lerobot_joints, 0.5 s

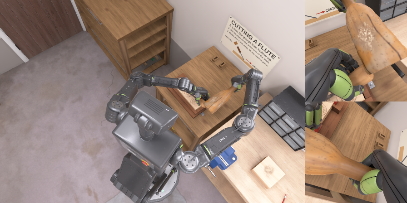R joints 95 25 -97 44 108 -76 -45, 633 -226 1042, -13 -30 -94, 45 83 -33, 0, tips 15 45 121, 21 46 124, 5 41 121, -12 47 122, -27 48 109. L joints 61 18 -69 98 51 -63 59, 475 -96 978, -20 -39 -90, -91 40 3, 32, tips 11 -21 124, 22 -68 125, 4 -68 125, -13 -65 121, -27 -66 109. Torso joints 479. Base. Camera -173 -203 2278, 33 26 -91, 59 -81 -2
{"right_j1.pos": 95.2, "right_j2.pos": 25.2, "right_j3.pos": -96.9, "right_j4.pos": 44.4, "right_j5.pos": 107.9, "right_j6.pos": -75.9, "right_j7.pos": -45.2, "right_grip.pos": 0, "right_thumb_x.pos": 14.7, "right_thumb_y.pos": 44.5, "right_thumb_z.pos": 121.0, "right_index_x.pos": 21.5, "right_index_y.pos": 46.2, "right_index_z.pos": 124.1, "right_middle_x.pos": 4.9, "right_middle_y.pos": 41.1, "right_middle_z.pos": 121.1, "right_ring_x.pos": -12.4, "right_ring_y.pos": 46.6, "right_ring_z.pos": 121.7, "right_little_x.pos": -27.4, "right_little_y.pos": 47.8, "right_little_z.pos": 108.7, "left_j1.pos": 61.0, "left_j2.pos": 18.4, "left_j3.pos": -69.3, "left_j4.pos": 98.4, "left_j5.pos": 50.6, "left_j6.pos": -62.7, "left_j7.pos": 58.7, "left_grip.pos": 33, "left_thumb_x.pos": 11.1, "left_thumb_y.pos": -20.5, "left_thumb_z.pos": 124.2, "left_index_x.pos": 21.5, "left_index_y.pos": -67.7, "left_index_z.pos": 125.1, "left_middle_x.pos": 3.6, "left_middle_y.pos": -67.6, "left_middle_z.pos": 125.0, "left_ring_x.pos": -12.6, "left_ring_y.pos": -64.6, "left_ring_z.pos": 121.3, "left_little_x.pos": -27.1, "left_little_y.pos": -65.6, "left_little_z.pos": 109.1, "t1.pos": 478.9, "forward.pos": 0.0, "left.pos": 0.0, "turn_left.pos": 0.0}

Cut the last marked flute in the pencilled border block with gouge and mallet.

{"right_j1.pos": 99.2, "right_j2.pos": 20.1, "right_j3.pos": -95.5, "right_j4.pos": 19.4, "right_j5.pos": 109.6, "right_j6.pos": -99.0, "right_j7.pos": -72.6, "right_grip.pos": 0, "right_thumb_x.pos": 21.9, "right_thumb_y.pos": 80.5, "right_thumb_z.pos": 99.7, "right_index_x.pos": 16.7, "right_index_y.pos": 12.3, "right_index_z.pos": 99.8, "right_middle_x.pos": 5.2, "right_middle_y.pos": 36.6, "right_middle_z.pos": 116.7, "right_ring_x.pos": -12.4, "right_ring_y.pos": 46.8, "right_ring_z.pos": 121.1, "right_little_x.pos": -26.3, "right_little_y.pos": 45.9, "right_little_z.pos": 108.4, "left_j1.pos": 61.0, "left_j2.pos": 18.1, "left_j3.pos": -69.2, "left_j4.pos": 98.5, "left_j5.pos": 50.8, "left_j6.pos": -62.4, "left_j7.pos": 58.8, "left_grip.pos": 18, "left_thumb_x.pos": 18.4, "left_thumb_y.pos": -59.8, "left_thumb_z.pos": 110.2, "left_index_x.pos": 20.5, "left_index_y.pos": -49.7, "left_index_z.pos": 119.1, "left_middle_x.pos": 4.1, "left_middle_y.pos": -58.2, "left_middle_z.pos": 122.1, "left_ring_x.pos": -11.6, "left_ring_y.pos": -59.6, "left_ring_z.pos": 119.3, "left_little_x.pos": -27.2, "left_little_y.pos": -65.9, "left_little_z.pos": 109.1, "t1.pos": 479.0, "forward.pos": 0.1, "left.pos": 0.1, "turn_left.pos": 0.0}
